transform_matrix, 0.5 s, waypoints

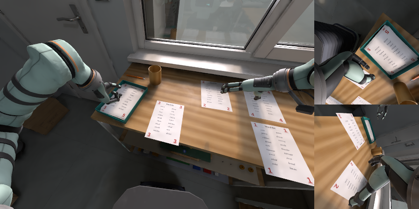R 543 -269 130, 36 -10 -93, 27 96 -1, 81, tips 13 -20 99, 18 98 99, 3 98 100. L 505 202 152, 78 -33 -53, 56 0 83, 10, tips 13 -23 104, 13 -55 105, 5 -37 62. Base. Head 6 36. Camera 235 15 450, 59 8 -80, 10 -99 -3
right matrix: -0.895 0.265 0.359 0.543 0.244 0.964 -0.105 -0.269 -0.374 -0.006 -0.927 0.130; gripper: 0.081; thumb: 0.013 -0.020 0.099; index: 0.018 0.098 0.099; middle: 0.003 0.098 0.100
left matrix: 0.277 0.562 0.779 0.505 0.943 -0.004 -0.333 0.202 -0.184 0.827 -0.531 0.152; gripper: 0.010; thumb: 0.013 -0.023 0.104; index: 0.013 -0.055 0.105; middle: 0.005 -0.037 0.062
base: 0.000 0.000 0.000
head: 0.107 0.628

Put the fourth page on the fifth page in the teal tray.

right matrix: -0.895 0.265 0.360 0.543 0.244 0.964 -0.103 -0.272 -0.374 -0.004 -0.927 0.129; thumb: 0.013 -0.019 0.098; index: 0.018 0.097 0.099
left matrix: 0.276 0.562 0.779 0.505 0.944 -0.006 -0.330 0.199 -0.181 0.827 -0.532 0.153; gripper: 0.011; index: 0.013 -0.056 0.105
base: 0.028 -0.130 -0.205
